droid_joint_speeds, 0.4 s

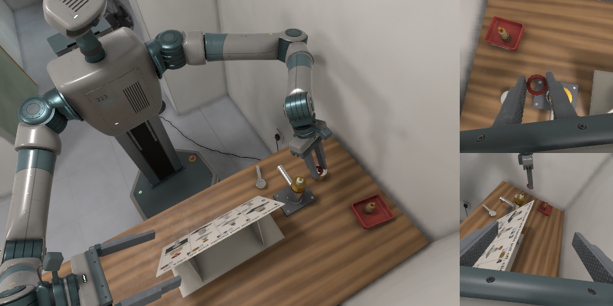R joints 73 33 -30 83 -74 88 -52, 693 -136 445, 12 88 -47, 96 2 28, 128. L joints 84 58 -74 105 -113 85 54, 698 394 232, 46 8 -89, 16 -99 0, 34. Torso joints 724. Base. Camera 905 -41 1078, -45 25 -86, 59 81 -8

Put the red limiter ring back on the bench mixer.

[0.00, 0.00, 0.00, 0.00, 0.00, 0.00, 0.00, 0.00, 0.02, -0.06, -0.03, 0.18, -0.03, 0.08, 0.24, 0.81, 0.000, 0.000, 0.000, 0.000]
